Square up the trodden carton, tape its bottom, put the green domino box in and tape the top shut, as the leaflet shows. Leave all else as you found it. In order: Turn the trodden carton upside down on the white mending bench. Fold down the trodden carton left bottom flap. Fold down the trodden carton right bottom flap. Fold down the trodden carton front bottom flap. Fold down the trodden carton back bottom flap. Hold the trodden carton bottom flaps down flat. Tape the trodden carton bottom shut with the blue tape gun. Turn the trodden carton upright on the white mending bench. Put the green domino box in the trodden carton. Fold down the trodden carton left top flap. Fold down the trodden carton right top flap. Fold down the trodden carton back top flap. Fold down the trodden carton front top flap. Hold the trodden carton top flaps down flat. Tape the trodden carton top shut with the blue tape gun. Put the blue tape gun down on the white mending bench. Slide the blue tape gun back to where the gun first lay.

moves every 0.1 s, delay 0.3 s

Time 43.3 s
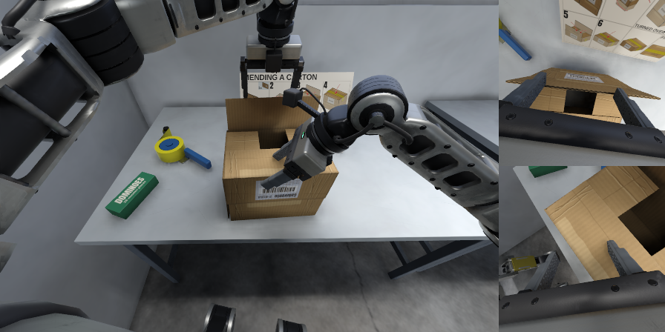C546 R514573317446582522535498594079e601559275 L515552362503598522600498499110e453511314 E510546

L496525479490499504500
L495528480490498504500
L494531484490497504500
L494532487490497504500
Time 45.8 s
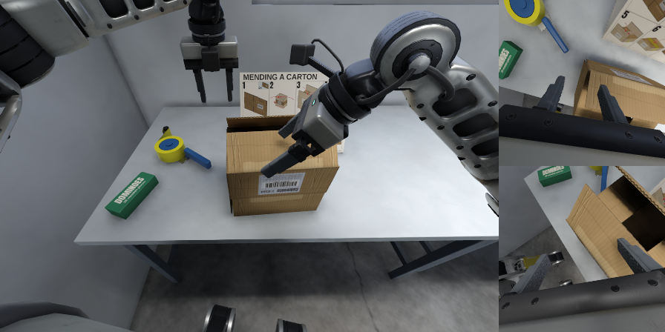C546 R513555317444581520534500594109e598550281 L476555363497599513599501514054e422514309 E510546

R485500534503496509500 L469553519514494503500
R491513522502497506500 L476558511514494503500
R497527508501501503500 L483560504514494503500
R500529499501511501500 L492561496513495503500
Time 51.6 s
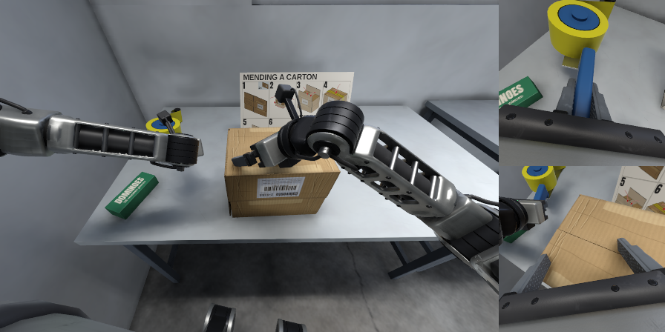C546 R505572332452567557577501564109e591567277 L447587355461561569592518536022e402531300 E510546

L526443480491519516500e511467502
L527445482492519516500e513466502
L528447484493520516500e517461500
L529451486493521516500e519456496
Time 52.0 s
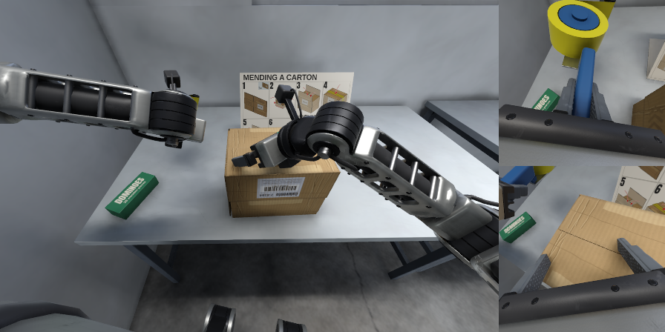C546 R505572332452567557577500564109e591567277 L456566347466563570592538510022e404520300 E510546

L529453487494521516500e520453491
L529457489495520515500e520460491
L530461491495521514500e519471494
L531465493495521514500e518478496
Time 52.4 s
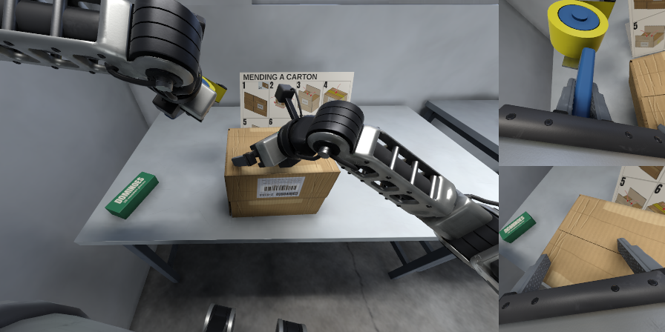C546 R505572332453567557577500564109e591567277 L469542339473566570576559473022e412499298 E510546

L531467495496522514500e519481496
L531470496497522513500e519484497
L532472498497522513500e519486498
L532476499498522513500e520488499
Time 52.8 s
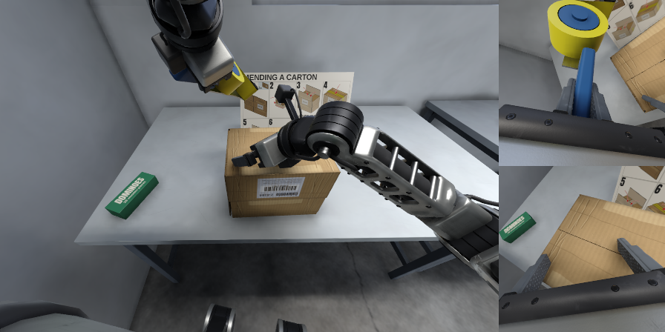C546 R505572332453567557577500564109e591567277 L482527335481569570549568446022e420489296 E510546

L533479500498523512500
L533481502499523512500
L533484504499523512500
L534487505500523512500
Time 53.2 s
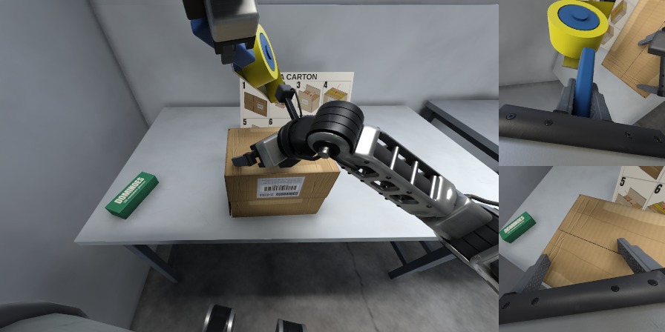C546 R505572332453567557577500564109e591567277 L496517334492571570514570430022e428484296 E510546

L534489506500523512500
L535491507501523511500
L535493509501523511500
L535496510502524511500
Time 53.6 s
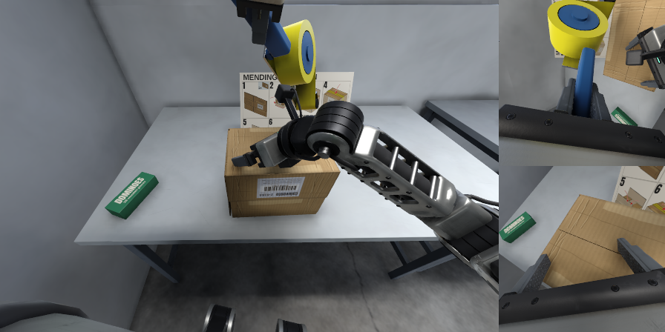C546 R505572332453567557577500564109e591567277 L510512336502573568476567429022e438482298 E510546

L536498511503524510500
L536500512503524510500
L536501513503524510500
L536504514503524510500
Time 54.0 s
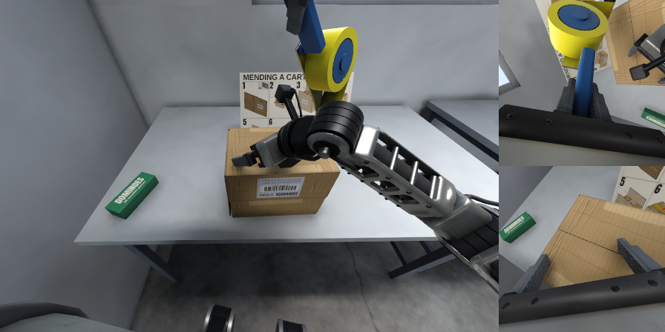C546 R505572332453567557577500564109e591567277 L525510340512574566442560444022e448484300 E510546

L537506515504524510500
L538510514504523511500
L539515511504522512500
L537523503502517513500
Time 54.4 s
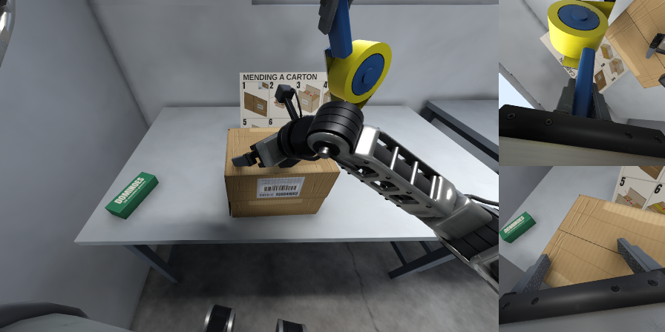C546 R505572332453567557577500564109e591567277 L541512346523575562418549471022e459488301 E510546

L533530495501511514500
L529534488500505515500
L524532486500501514500
L514519491500500508500
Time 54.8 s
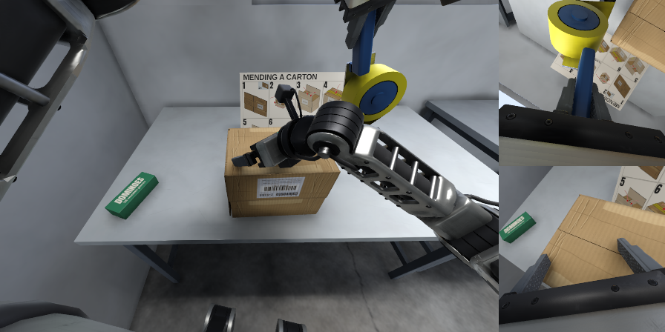C546 R505572332453567557577500564109e591567277 L556522347522578558405531495022e475493300 E510546

L504506497500500502500
hold
hold
R501510500 L491501500501500499500
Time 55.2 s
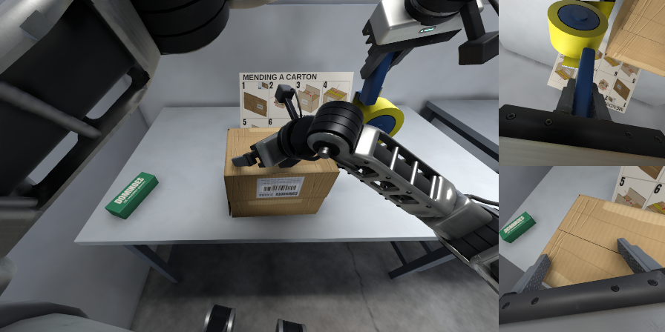C546 R505572332453567557577500564109e591567277 L563531344511581558402517496022e487497296 E510546

R501513500 L481503500502500500500
R500515500 L477502501
R500516500 L483501500
R502517500 L486500500
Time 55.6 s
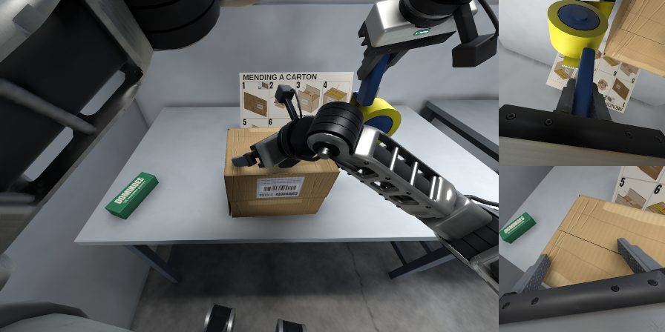C546 R505572332452566558577500564109e591568277 L560531344512580559402517496022e485497297 E510546

L485498500500499500500
R501517500 L486491501500499501500
L488483502499499502500
L488478502500499501500
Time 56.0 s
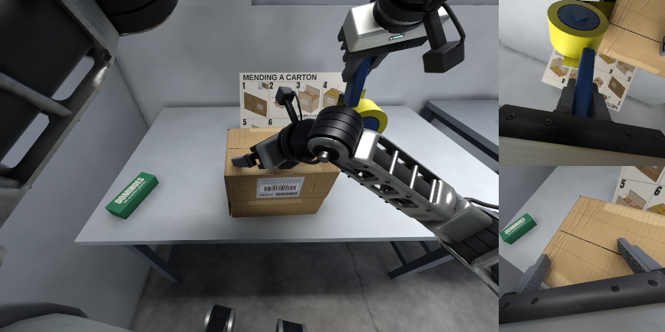C546 R505572332452565559577500564109e591568276 L553531343515579560402521496022e473494302 E510546

L486475501500499499500
L487474501500500498500
R501516500 L488475502500500498500
R501514500 L482484501501499498500
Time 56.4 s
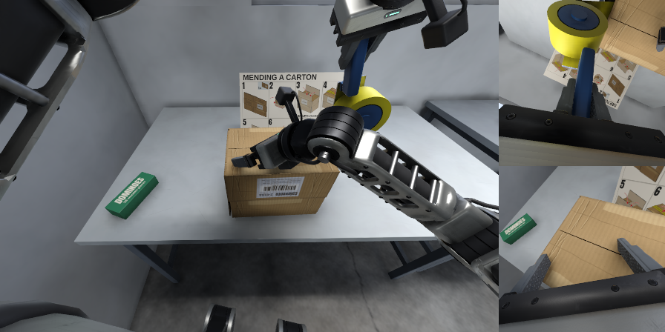C546 R505572332451565559577500564109e591568276 L549523343520578560404527496022e467491302 E510546

R502511500496501496500 L476495500500499496500
R503507498498507494500 L470504500500500495500
R504503495501513492500 L468509500500500496500
R505503492501518493500 L471509499500500497500
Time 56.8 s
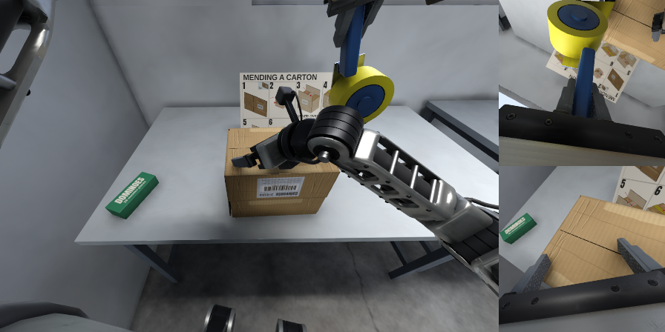C546 R505572332452566558577500563109e591568276 L542516343524576560406533496022e458489302 E510546

R506504491500521496500 L474509500499500498500
R506505490499522498500e483495511 L475509501499500499500
R505505489499523499500e485486515 L474509501499500499500
R504506489498523501500e486481516 L473508500499500499500
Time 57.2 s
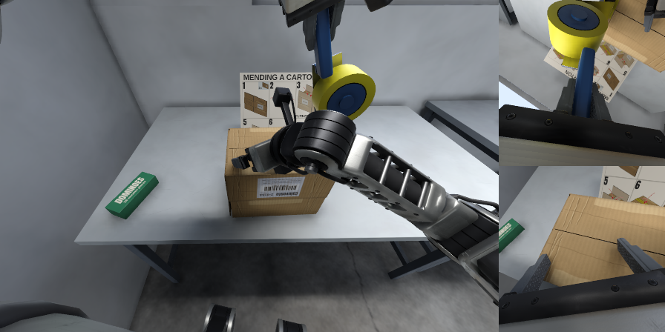C546 R507571329471567568590495543109e585568279 L530517342531573561409541496022e442491304 E510546

R503507490498521503500e487484514 L471509500499500499500
R503507494498513501500e491491508 L465510499500500498500
R501506498498505499500e496495504 L457511499500500497500
Re499498501 L447513500499500495500
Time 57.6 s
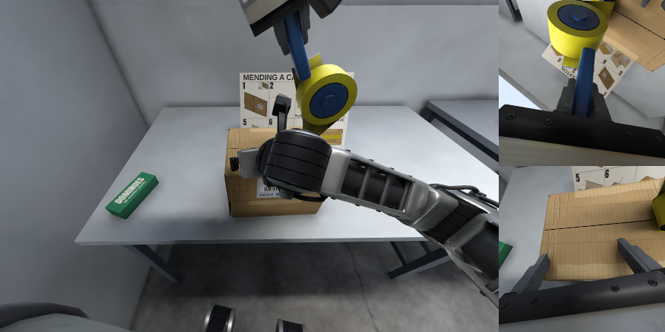C546 R508572324491567574599500512109e580562285 L519519342536571561412548496022e428495304 E510546

L440515500499500494500
L435516499500500493500
L433517498500500493500
L433518498500500493500
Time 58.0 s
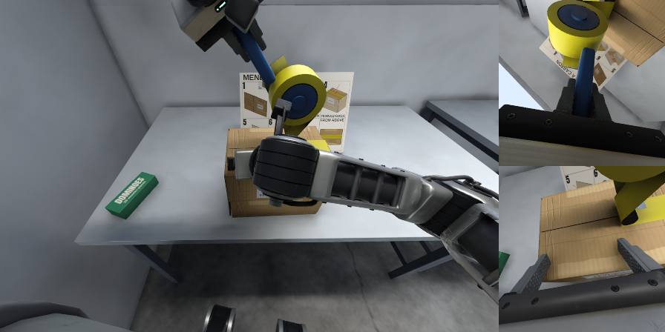C546 R508572324494567574600500508109e579561286 L501521341544566561418557497022e411501299 E510546

L434519499500499493500
L441517499499499495500
L449514500499500497500
R501508500 L458511500500500499500
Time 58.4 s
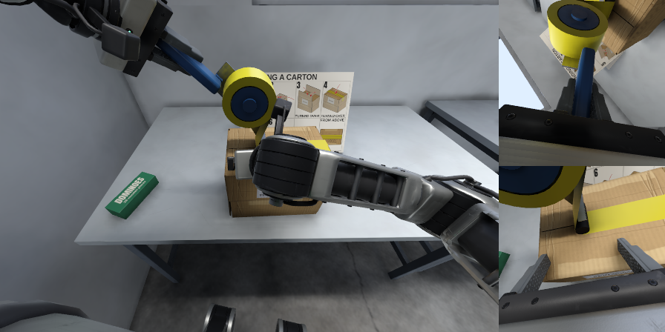C546 R508572324494567574600500508109e579561286 L470527340556555562431572498022e381522273 E510546

R501509500e503497500 L463508500500499500500
R501511500e505495501 L469505500500500500500
R501513501e505495501 L474504501
R501515500e505496500 L483504502500500499500
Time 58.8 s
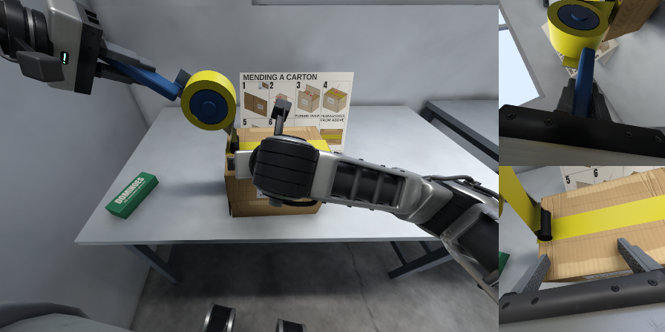C546 R508572324494567574600500508109e579560286 L452530339560550562438578497022e375529254 E510546

R502516500e505498499 L493504502501499496500
R502517500e504500499 L504504502500499496500
L512502502
L512503502
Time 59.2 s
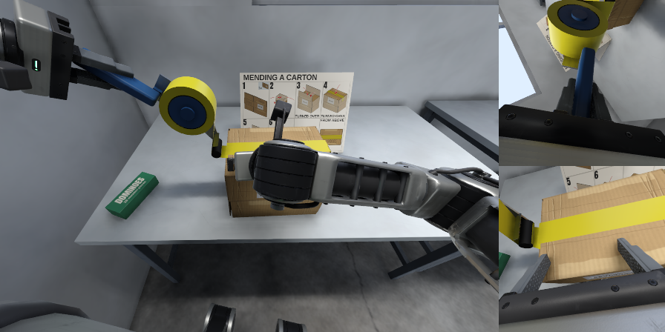C546 R508572324494565575600500508109e581557287 L444533339560551562437578498022e374531249 E510546

L508508502500501498500
L506515501
L505521501
L504524501
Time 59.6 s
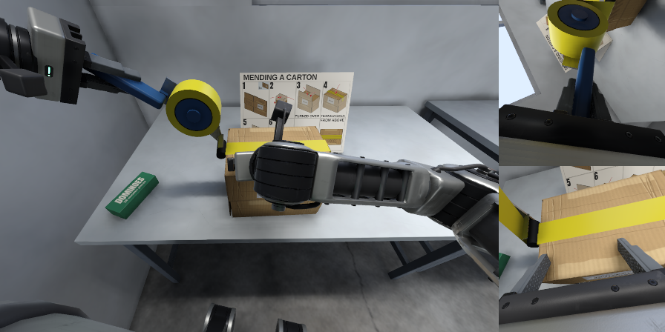C546 R508572324494565576600500508109e581556288 L447535339559552562436577497022e374531251 E510546

L504525501
L503521501
L504514501
L506503501500500497500
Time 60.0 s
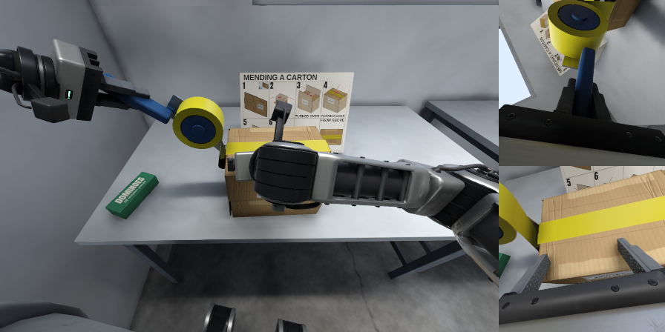C546 R508572324494565576600500508109e581556288 L447545339559552562436577498022e374531248 E510546

L510492501500500500500
L516481502499500504500
L520474502499500507500
L523473502500500509500
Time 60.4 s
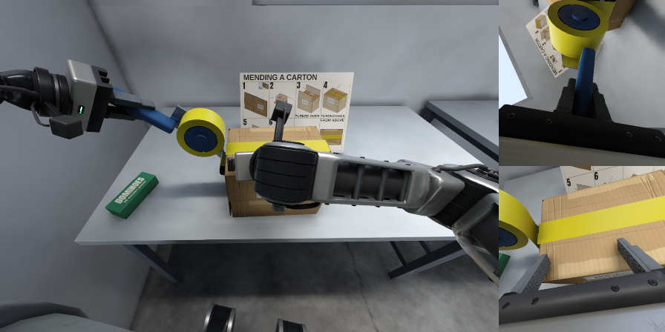C546 R508572324494565576600500508109e581556288 L449548339558554562434575497022e374531249 E510546

L523476502500500509500
L520483503500500507500e512485531
R501516500 L513489503500500503500
R501514500 L492496501501500497500
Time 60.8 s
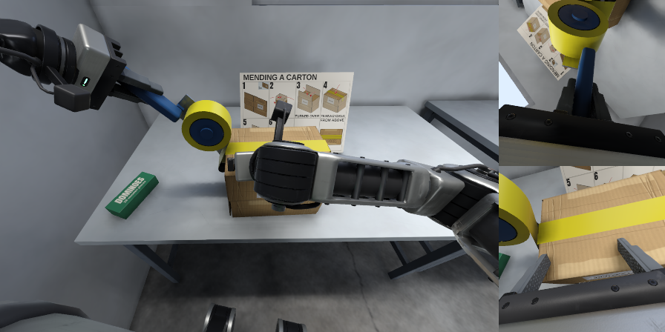C546 R508572324494565576600500508109e581556288 L456538339547564561421561496022e377527264 E510546

R501512499e502499501 L470500500501500491500
R501509499e503493503 L455501500500500490500
R501506500e503492503 L457500500500499491500
Re502495501 L474499500501499494500
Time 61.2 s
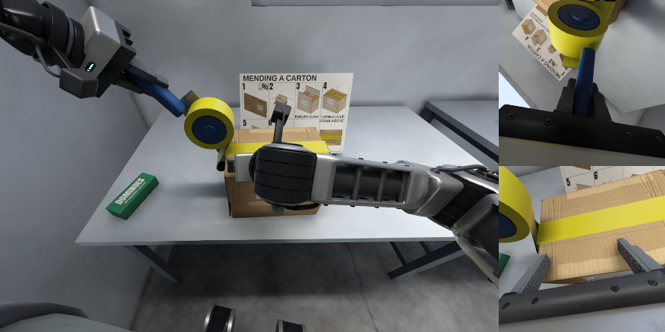C546 R508573324494566575600500508109e581555288 L453536339547564561421561497022e376527262 E510546

hold
hold
hold
L500499500500500498500
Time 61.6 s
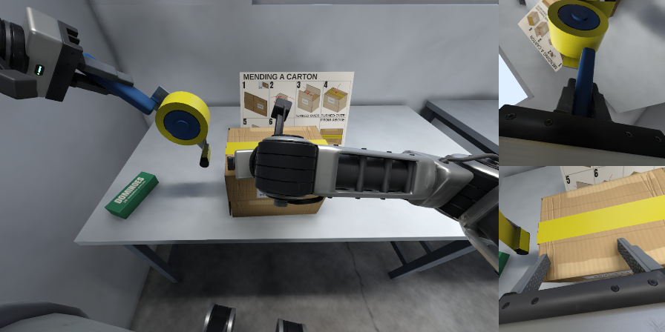C546 R508572324494567574600500508109e582552289 L441536339551560561425567497022e374530251 E510546

L500499500
R503499499498500500460e503493501 L497503504497496496500
R506487497497501501460e506477504 L491511510491488492500
R512478499496502503461e515467502 L487516513487482489500
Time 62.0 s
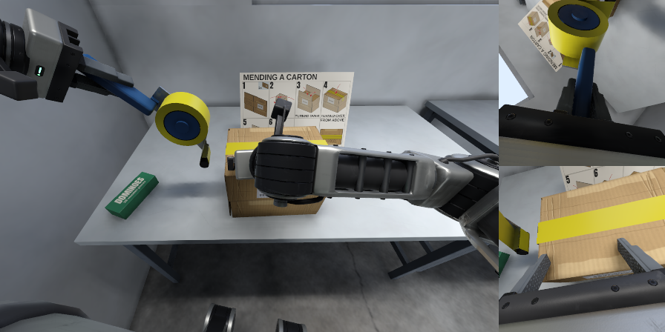C546 R508572324494567574600500508109e582552289 L442536338551560561426567497022e374530251 E510546

R521478500493503505500e524464496 L486517513486481489500
R530485503490505508500e536477487 L487516513487481489500
R536491506488506511500e538491480 L487517514487480489500
R538495508487506511500 L487516514488480488500
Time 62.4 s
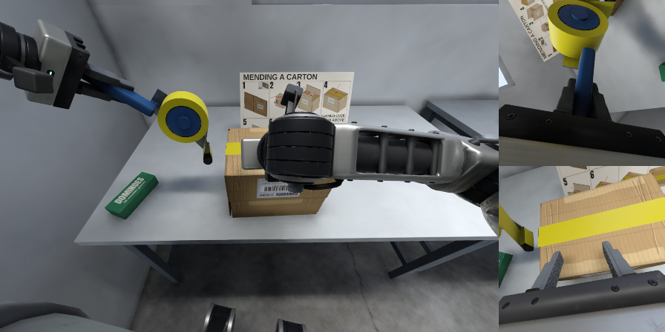C546 R514565323493572570600504505065e588540289 L437542343545564562438573470022e374530252 E510546

R538496508487507511500 L488517513488480489500
R537497508487507511500 L488516514489479489500
R535499507487507512500 L489517514490478489500
R532499507488507512500 L490518515490478489500
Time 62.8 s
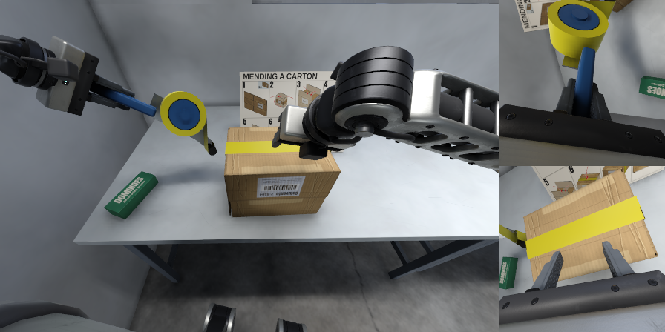C546 R527562326488580558598518495065e600538282 L432548349538569562459572444022e375529255 E510546

R530500506488507511500 L491517515491478489500
R529501506487507511500 L492517514492478490500
R528501506487507511500 L492517515493477490500e505497513
R526501506487507511500 L493518515494477490500e506497514
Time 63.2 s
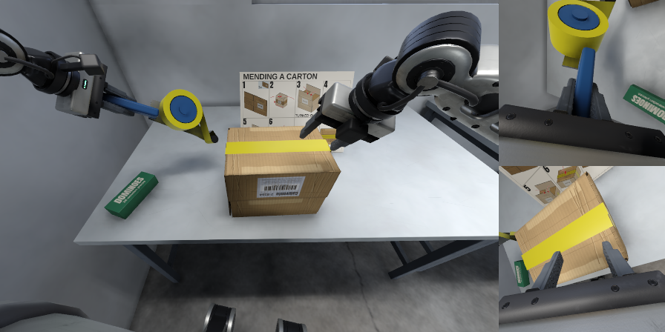C546 R543561329477588542591534479065e613540270 L427557356526575561495564424022e376529261 E510546

R523502505487506511500 L494517516495477490500e507498515
R521504505487506511500 L494518516496477490500e507500516
R520504505487507511500 L495517516497476491500e508500517
R518504505487507511500 L496518516498476491500e508500517
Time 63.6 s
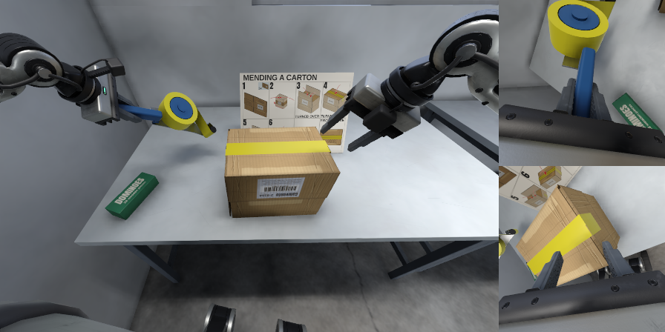C546 R554562331466590527582543462065e616542266 L423566363514579560530554422022e378529268 E510546

R517505504487507512500 L497517517500476491500
R515505504488507512500 L498518517501476491500
R513506504488507511500 L499519517501476492500
R511507504487507511500 L500518518503476492500
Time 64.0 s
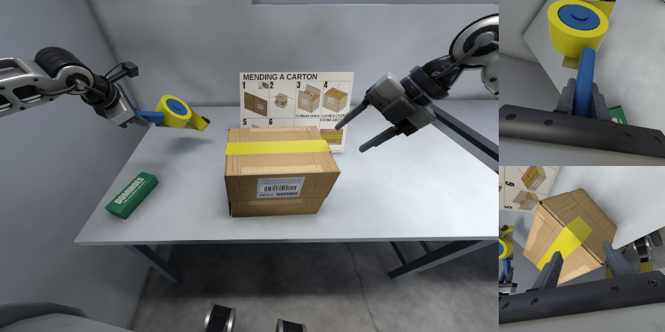C546 R562564334452587514570547446065e616543265 L421574370501580559562546437022e382529276 E510546

R509508504487507511500 L501518519505476492500
R507508504487507511500 L502519519506476492500
R506509503487506511500 L504519520507476492500
R505510503487506511500 L505519520509477492500
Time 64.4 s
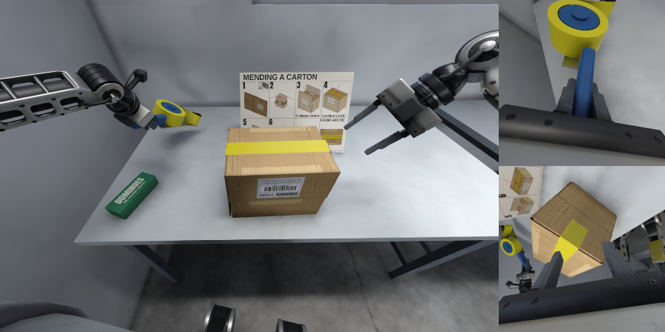C546 R567566335441580505557546432065e616545265 L421582377490580559583539461022e386530283 E510546

R503511503487507511500 L506518521510478493500e521510521
R501511503488507512500 L507518521512478492500e523512521
R499512503488507512500 L509518522513478492500e526515521
R498513503487507511500 L510520522514480492500
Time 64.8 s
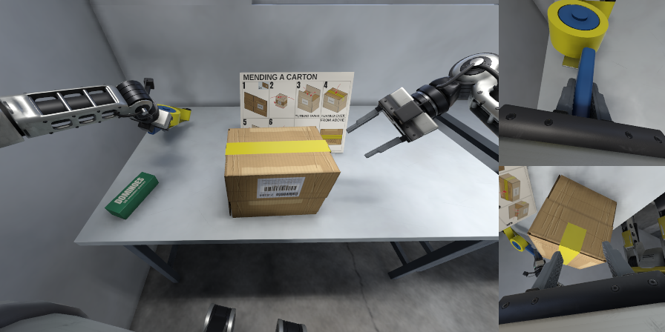C546 R569571337427568496540539417065e612548268 L423592387475576560595530501022e397535295 E510546

R496513503487507511500 L512519522516481492500
R494514502487507511500 L513521522517482492500
R493515502487507511500 L513525521516484492500
R492516502487507512500 L510529516513488494500
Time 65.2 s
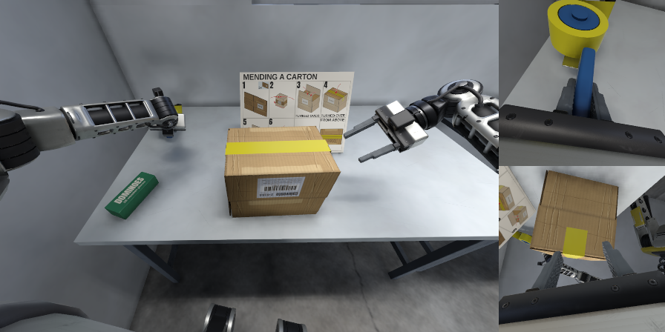C546 R568576338416553493525528407065e609552270 L427600396464568564592515535022e408542303 E510546

R490516502488507512500 L505530508508494497500
R489517502488507511500 L501527502e516513503
R487517502487506511500 L499519499e512505504
R490514502490505509500 L499510499e508502504
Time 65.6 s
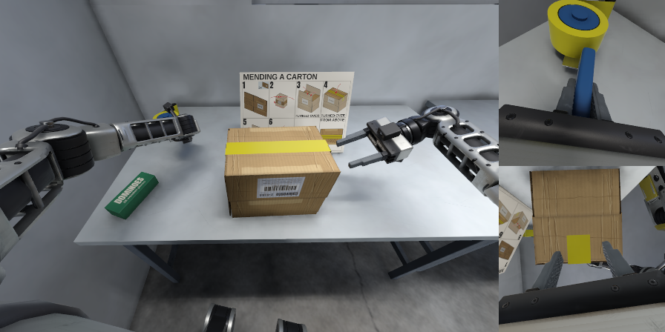C546 R564583339407537494512513402065e605558271 L431613403459561568585499553022e421552307 E510546

L499505499499500501500
R499501500499501501500 L499503499
R500500500
hold
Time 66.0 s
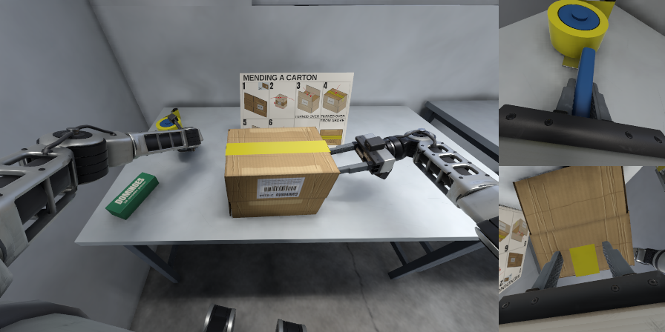C546 R560589340403524496504500400065e601563273 L431618403458558570585499552022e425554308 E510546

hold
L501499497498499500540
L503493494498499499540
L508477487497499496522
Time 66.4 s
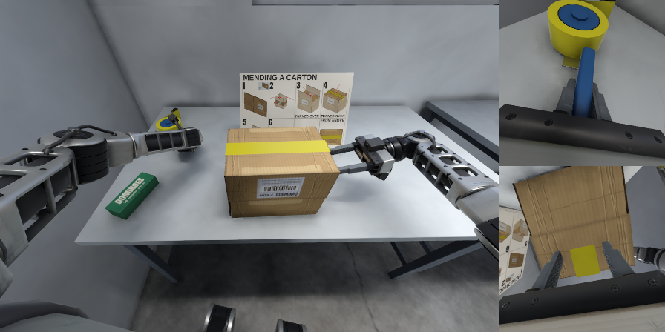C546 R561589340403524496504500400065e601563272 L431618403458558570585499552022e424554308 E510546

L513465479494498493500
L515473476490496487500
L515487477487495482500
L515496477485494479500
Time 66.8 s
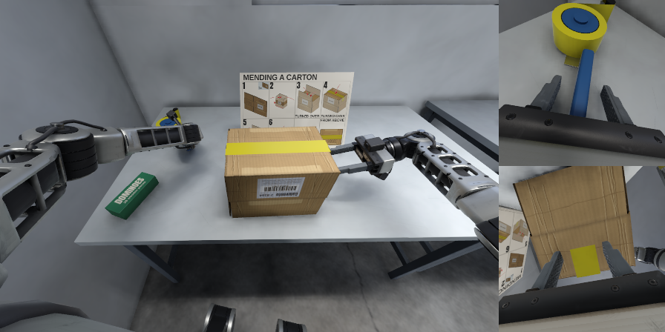C546 R561589340403524496504500400065e601563272 L434610398459563566584498554065e418549307 E510546

L516498477484494479500
L517497477485494479500
L517497478485494479500
L517497477485493478500
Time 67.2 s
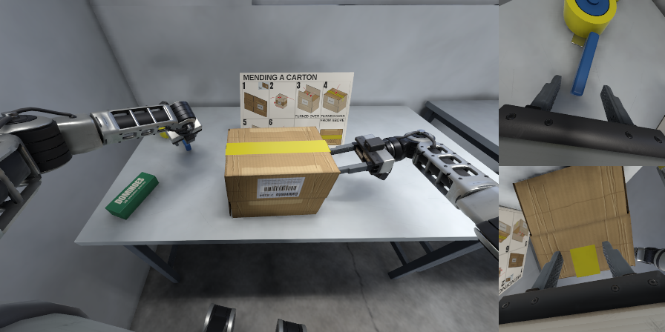C546 R561589340403524496504500400065e601563272 L439607389473581551578488561065e413545305 E510546

L517496477486493478500
L517495477487493478500
L517495477487493478500
L517495477486493478500
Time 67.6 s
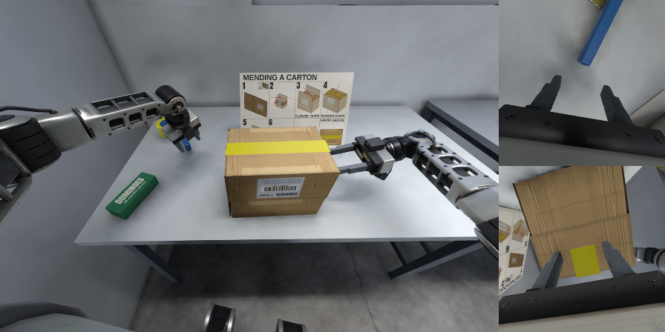C546 R561589340403524496504500400065e601563272 L447605379497595531566479572065e409544303 E510546

L518494476487493479500
L518493477488493478500
L518492477488493478500
L518492477488492478500e487505488
